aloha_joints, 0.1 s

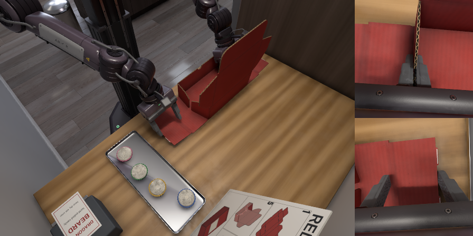R joints -8 17 -22 89 -12 -54 39, 431 -153 833, 34 8 -94, 0 -100 -8, 76. L joints -16 8 -13 88 5 -41 12, 436 191 821, 50 0 -87, 0 -100 0, 2. Torso joints 932. Base. Camera 744 -379 1448, -42 36 -84, 69 72 -4
[-0.276, 0.145, -0.233, 1.529, 0.086, -0.720, 0.206, 0.02, -0.139, 0.292, -0.390, 1.549, -0.213, -0.941, 0.689, 0.69, 0.932, 0.000, 0.000, 0.000]

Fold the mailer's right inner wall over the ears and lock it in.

[-0.272, 0.142, -0.241, 1.497, 0.091, -0.694, 0.204, 0.00, -0.167, 0.257, -0.318, 1.617, -0.316, -0.970, 0.716, 0.68, 0.932, 0.000, 0.000, 0.000]
